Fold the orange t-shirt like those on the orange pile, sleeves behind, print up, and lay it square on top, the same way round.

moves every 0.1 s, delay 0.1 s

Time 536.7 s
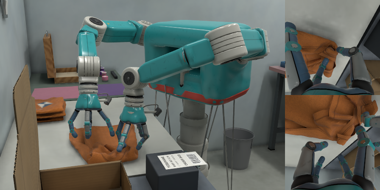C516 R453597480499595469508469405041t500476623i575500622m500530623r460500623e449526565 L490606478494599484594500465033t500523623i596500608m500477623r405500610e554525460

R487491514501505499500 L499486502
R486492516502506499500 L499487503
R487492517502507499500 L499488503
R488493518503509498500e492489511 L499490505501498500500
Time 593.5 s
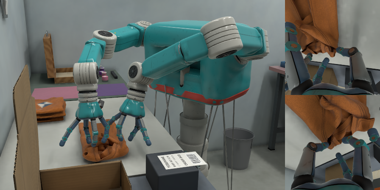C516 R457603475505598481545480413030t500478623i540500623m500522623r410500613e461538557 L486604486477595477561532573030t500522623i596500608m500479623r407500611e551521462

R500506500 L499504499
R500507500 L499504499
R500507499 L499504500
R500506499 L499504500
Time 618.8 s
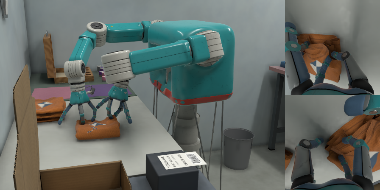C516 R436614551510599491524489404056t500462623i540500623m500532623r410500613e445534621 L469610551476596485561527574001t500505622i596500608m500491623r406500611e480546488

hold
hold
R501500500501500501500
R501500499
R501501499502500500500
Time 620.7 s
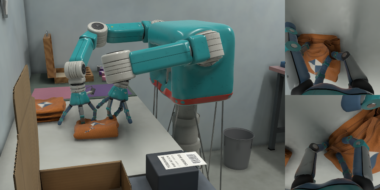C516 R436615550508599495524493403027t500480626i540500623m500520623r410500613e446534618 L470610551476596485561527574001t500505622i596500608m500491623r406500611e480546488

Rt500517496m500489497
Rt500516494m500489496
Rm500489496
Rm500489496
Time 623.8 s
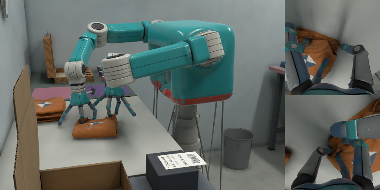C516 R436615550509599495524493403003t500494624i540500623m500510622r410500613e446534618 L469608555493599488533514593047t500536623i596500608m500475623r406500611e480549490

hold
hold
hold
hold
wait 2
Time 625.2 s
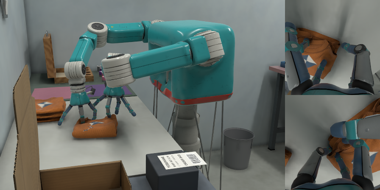C516 R436615550509599495524493403002t500494624i540500623m500509622r410500613e446534618 L469608555493599488533514593056t500538623i596500608m500469623r406500611e480549490

hold
hold
L500501500
L499502500501500499500
L498504501
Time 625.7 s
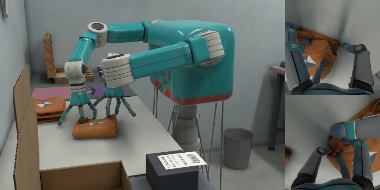C516 R436615550509599495524493403002t500494624i540500623m500509622r410500613e446534618 L469609555493599488534514593056t500538623i596500608m500469623r406500611e480549490

L497505500501501499500
L498506500501501498500
L498506500502501498500
L499506500
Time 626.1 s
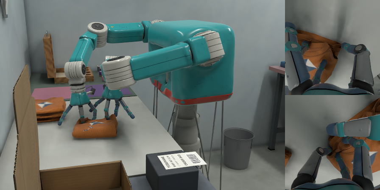C516 R436615550509599495524493403002t500494624i540500623m500509622r410500613e446534618 L468611555496599490535511593056t500538623i596500608m500469623r406500611e481551489

L499506499501501499500
L500506500502501499500
L500506500
L500505499501500499500
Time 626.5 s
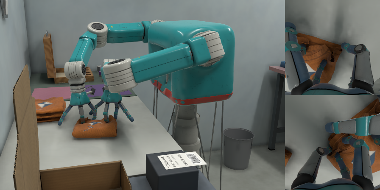C516 R436615550509599495524493403002t500494624i540500623m500509622r410500613e446534618 L467615555497600492536508593056t500538623i596500608m500469623r406500611e482553488

L501504499
L501504500
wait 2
Lm500508501
Lm500507502
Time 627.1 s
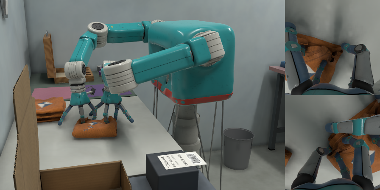C516 R436615550508599495524493403002t500494624i540500623m500509622r410500613e446534618 L467615555498600493536508593056t500538623i596500608m500469622r406500611e482553488

Lt500487501m500507502
Lt500486502m500508501
Lm500509500
Lt500493500m500510499
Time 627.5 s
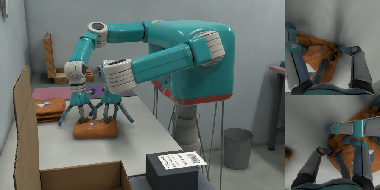C516 R436615550508599495524493403002t500494624i540500623m500509622r410500613e446534618 L467615555497600492536508593041t500527624i596500608m500473624r406500611e482553488

Lt500495500m500510499
Lt500495500m500510499
Lt500494500m500510499
Lt500493499m500510498
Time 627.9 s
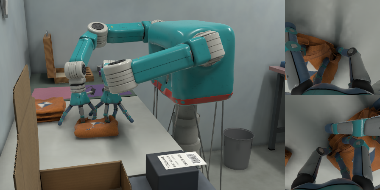C516 R436615550508599495524493403002t500494624i540500623m500509622r410500613e446534618 L467615555497600492536508593027t500521625i596500608m500481623r406500611e482553488

L502504500m500510498
Lt500494499m500510498
Lt500493499m500510498
Lt500491499m500510497
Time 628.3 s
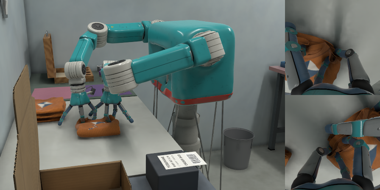C516 R436615550509599495525493403002t500494624i540500623m500509622r410500613e446534618 L467615555497600492536508593014t500515624i596500608m500488621r406500611e482553488

Lt500492498m500511496
Lm500511496
Lt500493498m500510496
Lt500491497
Lt500490497
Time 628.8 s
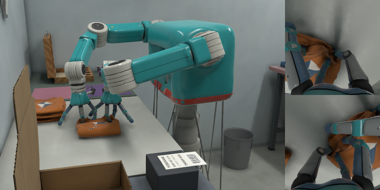C516 R436615550509599495525493403002t500494624i540500623m500509622r410500613e446534618 L467615555497600493536507593004t500511625i596500608m500494620r406500611e482553488

Lt500489496
Lt500489496
Lt500488496
Lt500488495
R500498500 L501501499500500500500t500487495
R499495500499501501500 L501498498
R499492500 L502494498499500501500
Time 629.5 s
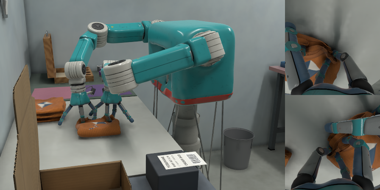C516 R436615550509599495525493403002t500494624i540500623m500509622r410500613e446534618 L467615555497600493536507593002t500507626i596500608m500492621r406500611e482553488

R500490499499500502500 L502491499499500502500
R501489498498500502500e500489500 L501488499
R500487497 L501487499500500502500
R500487497498500502500 L501486499499500503500
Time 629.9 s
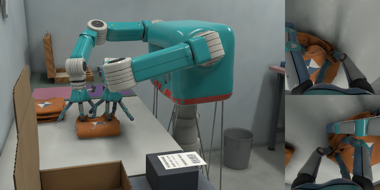C516 R436611550506600492524491403002t500494624i540500623m500509622r410500613e446531619 L467612554496600493536509593002t500506626i596500608m500491622r406500611e482551487

R500487497498500503500 L501486498499500503500
R499486497498501503500 L500486497500500503500
R500487496 L501487497500500503500
R500488496499500502500 L501488497500500503500
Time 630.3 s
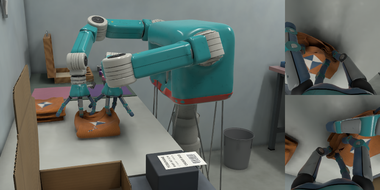C516 R435606548503599490524489403002t500494624i540500623m500509622r410500613e446526620 L467606553491599492536511593002t500506626i596500608m500491622r406500611e482547486

R500489496499500502500 L500489497500501503500
R500490496499500502500 L500491497
R500492497499500502500 L501493498499500501500
L501495499
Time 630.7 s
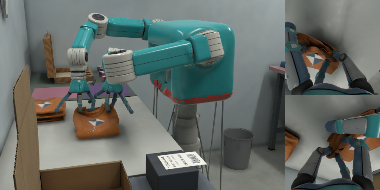C516 R435601546500599488524489404002t500494624i540500623m500509622r410500613e446524619 L467602552487599492536512592002t500506626i596500608m500491622r406500611e482545484

L501497500500500501500
hold
hold
Rr505500504 L501499501
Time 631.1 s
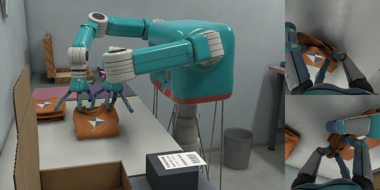C516 R434601546499599488524488404002t500494624i540500623m500509622r410500613e446523619 L467601551486599492536513592002t500506626i596500608m500491622r406500611e482544484

Rr514500509
Rr516500509
Rr516500508
Rr517500507
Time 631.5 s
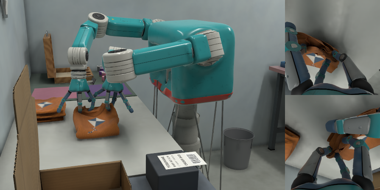C516 R434601546499599488524488404002t500494624i540500623m500509622r422500621e446523620 L467601551486599492536513592002t500506626i596500608m500491622r406500611e482544484

Rr516500505
Rr513500504
Rr509500502
Rr507500501
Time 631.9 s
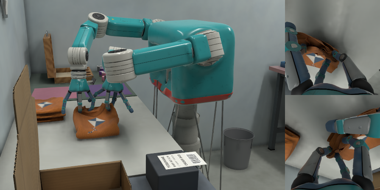C516 R434601546499599488524488404002t500494624i540500623m500509622r439500627e446523620 L467601552486599492536513592002t500506626i596500608m500491622r406500611e482544484

hold
Rr505500500
Rr504500499
Rr504500499 Li496500504
Rr504500499 Li486500510
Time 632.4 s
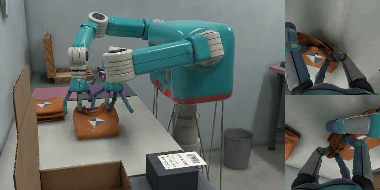C516 R434601546499599488524488404002t500494624i540500623m500509622r447500627e446523620 L467601552486599492536513592002t500506626i596500608m500491622r406500611e482544484

Rr505500499 Li485500510
Rr506500499 Li485500510
Rr506500499 Li484500508
Rr506500498 Li485500506
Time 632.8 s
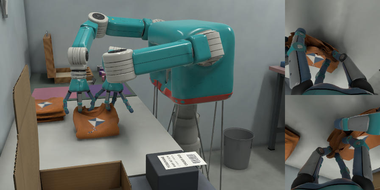C516 R434601546499599488524488404002t500494624i540500623m500509622r453500626e446523620 L467601552486599492536513592002t500506626i581500619m500491622r406500611e482544484

Rr505500498 Li490500504
Rr505500498 Li492500502
Li493500501
hold
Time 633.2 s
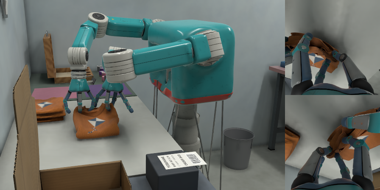C516 R434601546499599488524488404002t500494624i540500623m500509622r459500623e446523620 L467601552486599492536513592002t500506626i568500624m500491622r406500611e482544484

Li494500501
Li494500500
Li494500500
Li494500500
Li494500499
Li494500499
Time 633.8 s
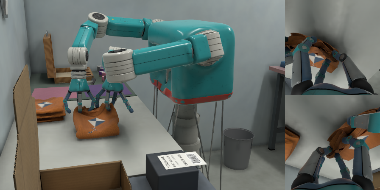C516 R434601546499599488524488404002t500494624i540500623m500509622r460500623e446523620 L467601552486599492536513592002t500506626i556500625m500491622r406500611e482544484

Li495500499
R501496499 L501497499i495500499
R501492497 L501493498
R500490496500501501500 L501490496500501501500
R500489496500501502500 L500488495
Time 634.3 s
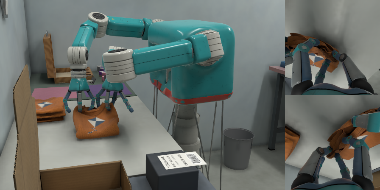C516 R434599545499599488524488404002t500494624i540500623m500509622r460500623e447523619 L467600551486599492536513592002t500506626i549500623m500491622r406500611e482543484

R500488495 L500487495500501501500
R500487495500500502500 L500487496499502501500
R499486495 L499487495499502501500
R499485495500501502500 L499485495500502501500
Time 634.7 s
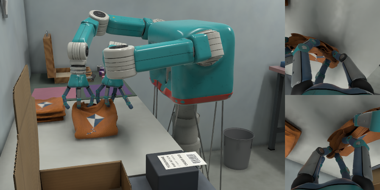C516 R434595543497599488523489403002t500494624i540500623m500509622r460500623e448520618 L467595549484598492538514592002t500506626i548500623m500491622r406500611e482540481

R498485495500501502500e504491495 L499484495500502501500
R497485496e504490497 L498485495
R496484496499501502500 L497484495499501502500
R496483495499501503500 L496483496499502502500
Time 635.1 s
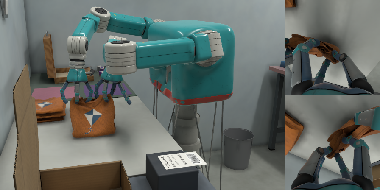C516 R433589541494599488523489403002t500494624i540500623m500509622r460500623e449517616 L465589546483598492540515591002t500506626i548500623m500491622r406500611e483536479

R496483496 L496483496500502502500
R495483496500500502500 L494483496500502502500
R493483497500501503500 L493483497499502502500
R492482497500501503500 L493482497499502502500
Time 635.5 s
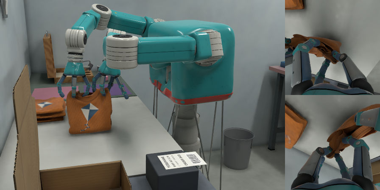C516 R430582539491599487522489403002t500494624i540500623m500509622r460500623e450514615 L463583545479598492542516589002t500506626i548500623m500491622r406500611e484532477

R490481498499500503500 L491481497500502502500
R489481498499500503500 L489480498500502503500
R488481499499501503500 L489481499
R488481499499500503500 L488481500500501502500
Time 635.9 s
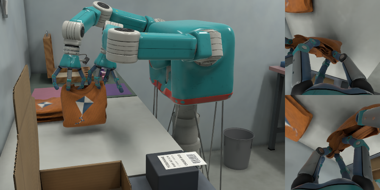C516 R426574538487598486522490403002t500494624i540500623m500509622r460500623e451511614 L458575543476597492544518588002t500506626i548500623m500491622r406500611e485527477

R487482499499500504500 L487482500500502503500
R486483500 L486483500499502503500
R486484500500501503500 L486484500499502503500
R486486501499500504500 L486486501500502503500
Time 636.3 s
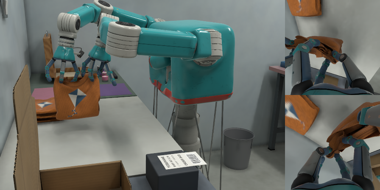C516 R420567538483597485522489403002t500494624i540500623m500509622r460500623e452509614 L452568543472596492546521587002t500506626i548500623m500491622r406500611e485523478

R486488501499500504500e502496498 L486487501500502503500
R484488502499501503500e502498499 L486488502500502503500
R488491502e501500498 L489491503500501503500
R495495501499500501500e500499500 L495495502
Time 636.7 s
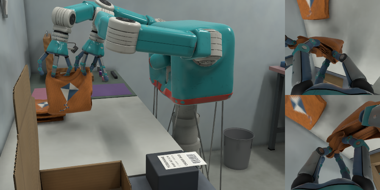C516 R413562538478596485522489403002t500494624i540500623m500509622r460500623e453508613 L445562544468595493547523585002t500506626i548500623m500491622r406500611e485521479

hold
hold
hold
hold
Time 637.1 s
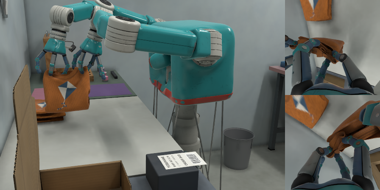C516 R411561539477596484522489403002t500494624i540500623m500509622r460500623e453507613 L444562544467594493547523585002t500506626i548500623m500491622r406500611e484520480

hold
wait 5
R497498501 L498497501
R493497502 L494496501501501501500
R492496502499500501500 L492496502
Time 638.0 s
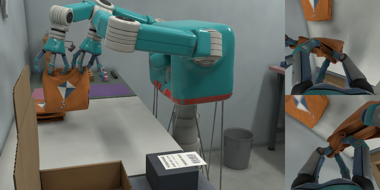C516 R410560539477596484522489403002t500494624i540500623m500509622r460500623e453508613 L443561544467594493547523585002t500506626i548500623m500491622r406500611e484520480

R492495502 L492496502500501501500
R491495503499500502500 L491495503500501502500
R490496504 L490495504
R488496504499500502500 L489496504500501502500
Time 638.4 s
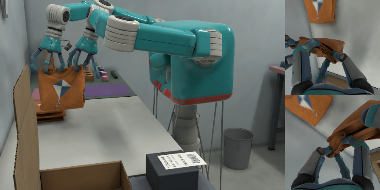C516 R406559540475595482522488403002t500494624i540500623m500509622r460500623e453508613 L438560545465593494548523585002t500506626i548500623m500491622r406500611e484520481

R488497504 L489496504500501502500
R488496504499501502500 L489496504500501502500
R489496504499501502500 L489496505500501502500
R488497505499500502500 L488497506501501502500
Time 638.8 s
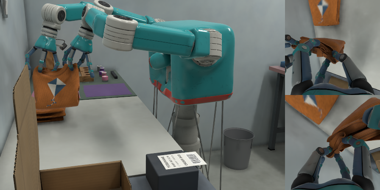C516 R401558541473595482522487403002t500494624i540500623m500509622r460500623e452510613 L434559547463593495548524584002t500506626i548500623m500491622r406500611e482519484

R487498506499500502500 L488498506501501502500
R487498507499501502500 L488498506500501502500
R487498507499500502500 L488498507500501503500
R487499508498500501500 L488499508501501503500
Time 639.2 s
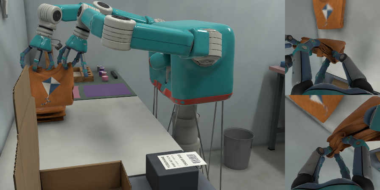C516 R395558544471594480522487403002t500494624i540500623m500509622r460500623e451511614 L427559550460591496549525583002t500506626i548500623m500491622r406500611e481520487

R487501508498500501500 L487501508501500502500
R486502508498500501500 L487502508501500502500
R487502508498500501500 L487502508502500502500
R488502509498501502500 L489503509502501502500
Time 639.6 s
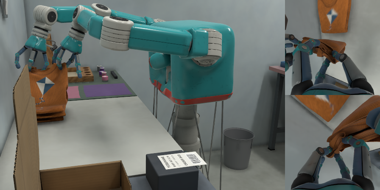C516 R388559548470593478522484404002t500494624i540500623m500509622r460500623e450513616 L421560553457590498549525584002t500506626i548500623m500491622r406500611e479521491

R489503509 L490503509501501503500
R492505510499500501500 L492504509
R494505509498500501500e495500511 L494505509501500502500
R496506509e495500510 L496506509
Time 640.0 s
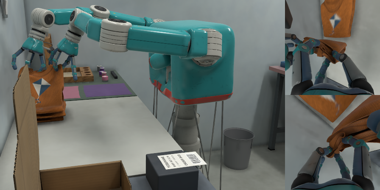C516 R384561552468592476522483404002t500494624i540500623m500509622r460500623e448515619 L416562557454589500548525584002t500506626i548500623m500491622r406500611e478522495

R497508508499500500500e496502508 L498508508501500501500
R498510507 L498509507
R498508508499500500500 L498509508501500501500
R498506509498500499500 L498506509
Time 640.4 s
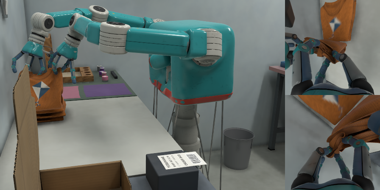C516 R382566555468591475522481404002t500494624i540500623m500509622r460500623e446515623 L414566560453588501548525584002t500506626i548500623m500491622r406500611e477525498

R497504510 L498504510501501501500
R497503511499500499500 L498503510
R498503511 L499502510501500500500
R498502511499500500500 L499501512
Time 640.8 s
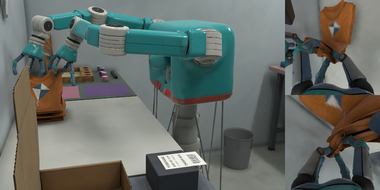C516 R380568560469591473522479405002t500494624i540500623m500509622r460500623e445517628 L413569565453588502548524584002t500506626i548500623m500491622r406500611e476527501

R498501511499500499500 L498501512
R498500511499500499500 L498501511501500501500
R499500511 L499500511
R499499510499500500500 L499499510
